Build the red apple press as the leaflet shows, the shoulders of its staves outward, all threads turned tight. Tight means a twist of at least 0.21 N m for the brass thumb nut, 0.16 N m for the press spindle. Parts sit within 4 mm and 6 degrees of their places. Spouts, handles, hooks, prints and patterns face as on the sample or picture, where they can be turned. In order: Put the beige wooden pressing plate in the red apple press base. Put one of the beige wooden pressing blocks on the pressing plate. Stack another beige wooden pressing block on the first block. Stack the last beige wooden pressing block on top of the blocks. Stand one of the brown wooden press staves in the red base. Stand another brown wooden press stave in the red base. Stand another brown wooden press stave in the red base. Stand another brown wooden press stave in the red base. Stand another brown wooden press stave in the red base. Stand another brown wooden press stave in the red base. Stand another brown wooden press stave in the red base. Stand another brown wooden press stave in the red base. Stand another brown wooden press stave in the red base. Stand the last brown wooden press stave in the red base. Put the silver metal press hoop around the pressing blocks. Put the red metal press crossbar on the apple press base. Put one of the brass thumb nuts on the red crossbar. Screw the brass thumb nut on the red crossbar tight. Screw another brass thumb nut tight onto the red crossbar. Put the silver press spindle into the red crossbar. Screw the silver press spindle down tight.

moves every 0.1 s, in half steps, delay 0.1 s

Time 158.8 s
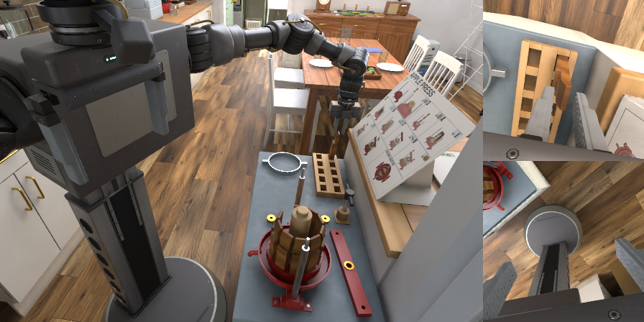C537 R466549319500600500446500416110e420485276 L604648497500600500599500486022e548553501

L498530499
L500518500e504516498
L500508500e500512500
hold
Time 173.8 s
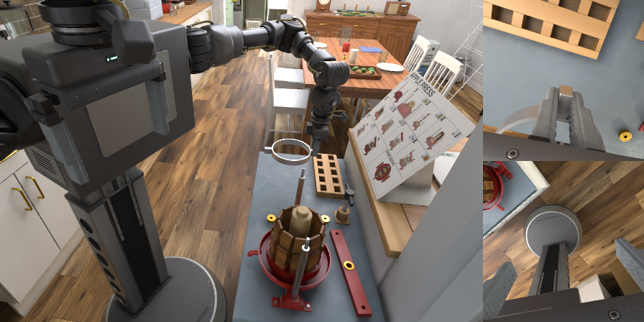C537 R467549319500600500446500416110e420485277 L570644455501600500492500400013e543554507

L493396401502504501500e540412423
L494398399502504501500e535406413
L492402395502506501500e529406408
L491412390501506503500e522412401
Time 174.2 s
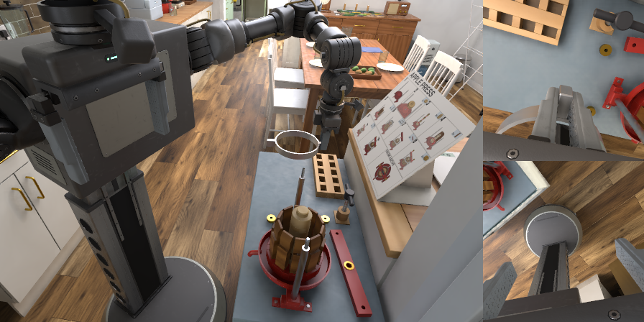C537 R467549319500600500446500416110e420485277 L569623436501600500490500400013e551539493

L489420381499506502500e514412391
L488436376499504502500e511430384
L487450370e509450380
L484466363500502500500e509468373
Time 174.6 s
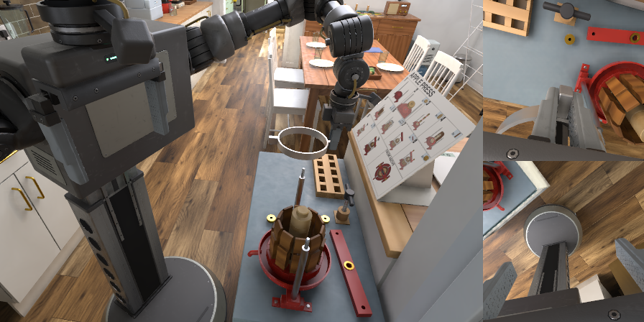C537 R466549319500600500446500416110e420485277 L568609412500600500487500401013e555522472

L484484363e504484370
L483506362e501500367
L482530367e499520371
L484560385e500540384
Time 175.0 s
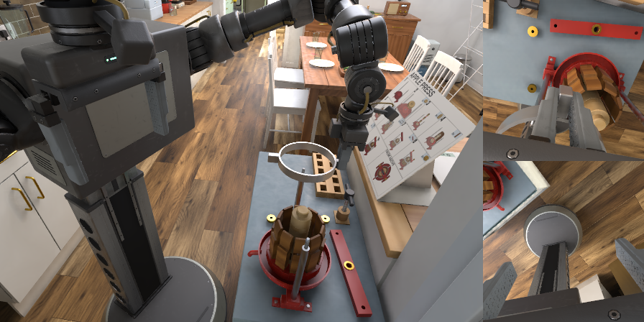C537 R467549319500600500446500416110e420486277 L565607385501600501486501401013e556518445

L488586404e501558399
L492600437e507574430
L496598463
L499582487
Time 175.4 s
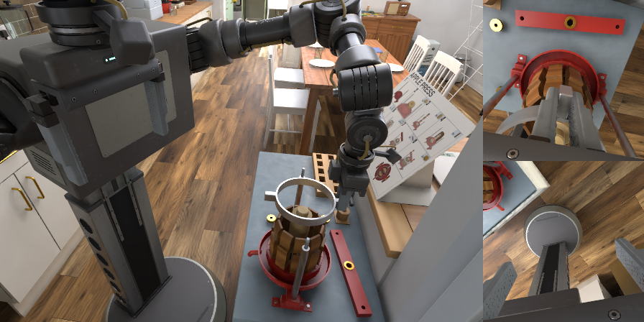C537 R466549319500600500446500416110e420485277 L563623367501600501486501401013e557528424

L501560498
L501530503499500502500
L499510502
hold
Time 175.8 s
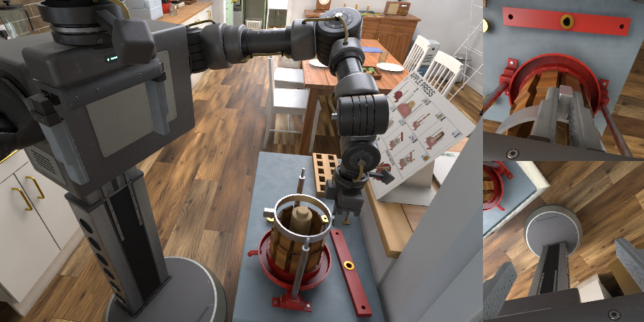C537 R467549319500600500447500416110e420485276 L563634366500600500486500401013e558538421

hold
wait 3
L501498503
hold
hold
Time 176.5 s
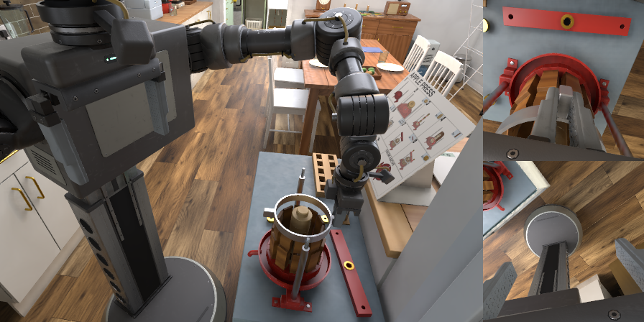C537 R467549319500600500446500416110e420485276 L563634366500600500486500401013e558538421

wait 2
L497500501
L497502501
L497506501
L498510499
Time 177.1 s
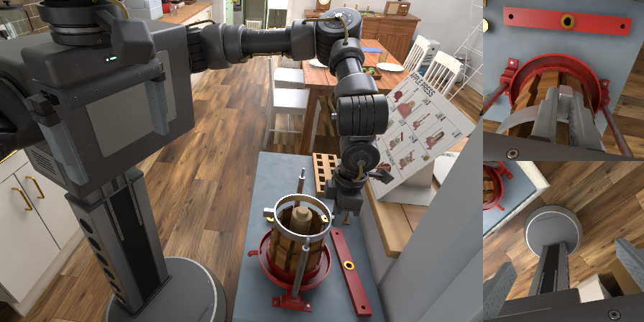C537 R467549319500600500446500416110e420485276 L563634366500600500486500401013e558538421

L498512499
L500512500
L499510502
L499512502
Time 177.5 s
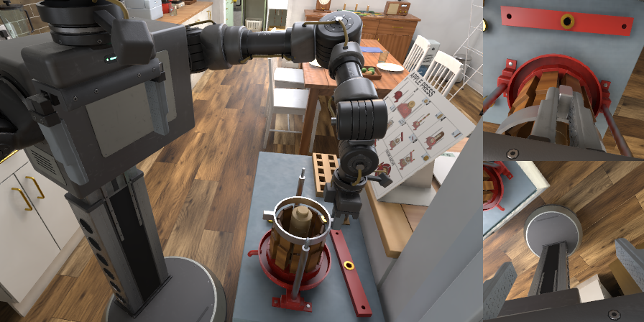C537 R467549319500600500446500416110e420485276 L563637366500600500486500401013e558540421

L499512502
L500512500
L500510500
L498510499
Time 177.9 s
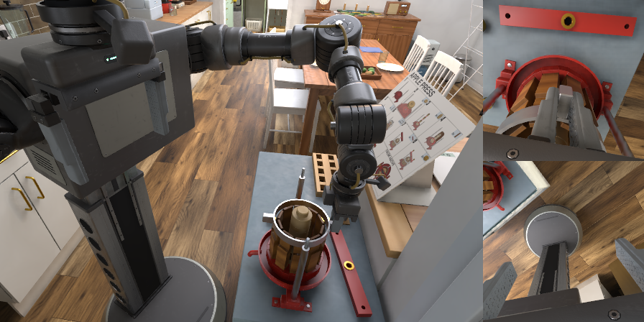C537 R467549319500600500446500416110e420485276 L563639366500600500486500401013e558541421

L498510499
L497512501
L499512502
L499512502
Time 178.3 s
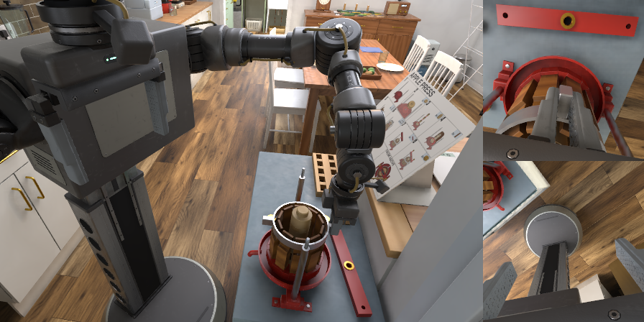C537 R467549319500600500446500416110e420485276 L562642366500600500486500401013e558543420

L500510500
L500510500
L500510500
L500512500
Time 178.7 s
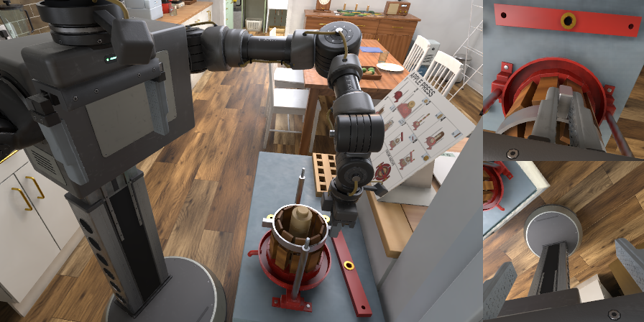C537 R467549319500600500446500416110e420485276 L563644366500600500486500401013e559545420

L500512500
L498512499
L498510499
hold
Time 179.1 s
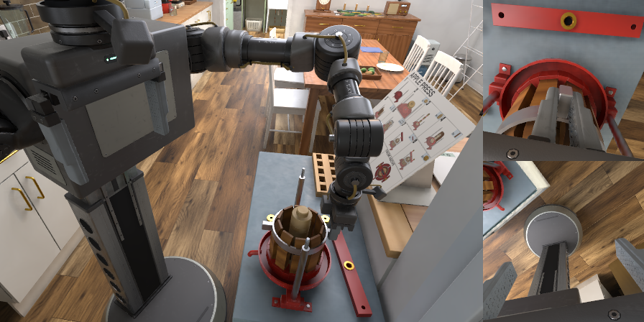C537 R467549319500600500446500416110e420485276 L563647366500600500486500401013e559547419

L499502502
hold
hold
hold
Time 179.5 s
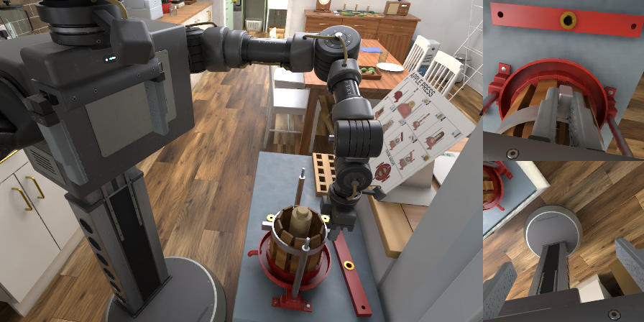C537 R466549319500600500446500416110e420485276 L562647366500600500486500401013e559547419

hold
L500500500
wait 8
L500500500500500500513
hold
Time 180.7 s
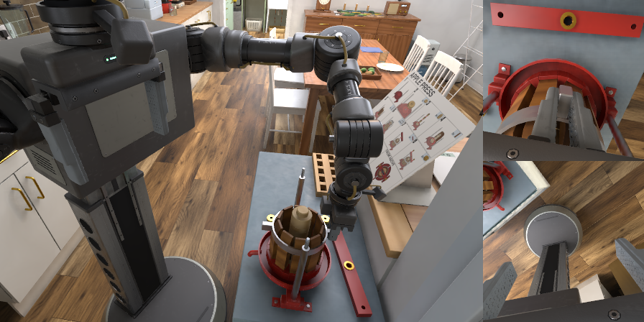C537 R466549319500600500446500416110e420485276 L563647366500600500486500401013e559547419

hold
hold
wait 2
L499480502500500500532
L501460503500502500500
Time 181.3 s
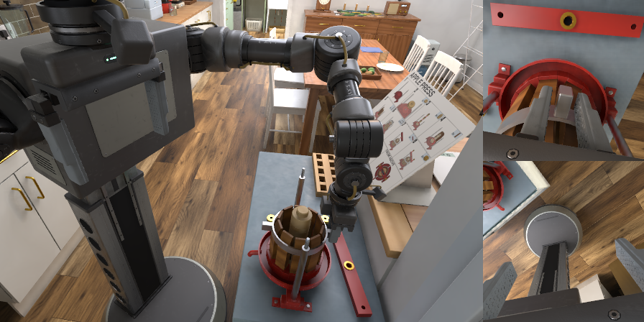C537 R467549319500600500446500416110e420485276 L563647366500600500486500401026e559547419

L510444510500514500500
L523448520500526500500
L545468540500546500500
L562500559500562500500
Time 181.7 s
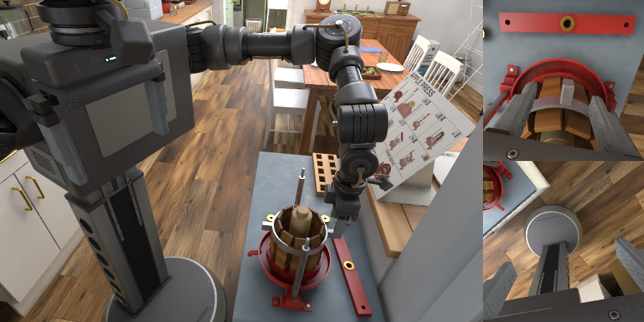C537 R466549319500600500446500416110e420485276 L564638368500600500477500403058e559541422

L565536571500580500500
L559564569500592500500e514532543
L543586551500596500500e512556525
L529598522500594500500e507572500
